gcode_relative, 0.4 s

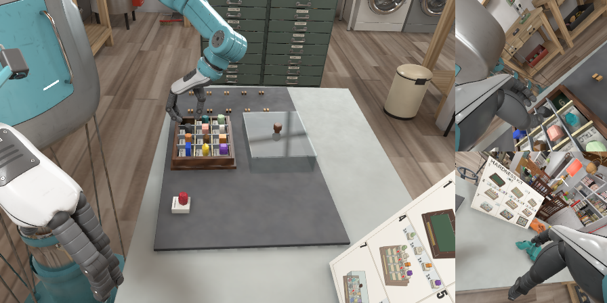R 484 -190 295, 0 0 -100, 100 0 0, 96, tips 15 -12 123, 21 106 124, 4 106 125. L 234 334 91, 3 -2 -100, 81 58 1, 30, tips 15 -24 124, 22 -68 125, 4 -69 126. Base. Camera 721 -289 584, -40 68 -62, 85 52 2

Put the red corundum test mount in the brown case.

T2 G91 G1 X48.8 Y-73.9 Z6.6 A0.3 B0.5 C-1.0 S29.9
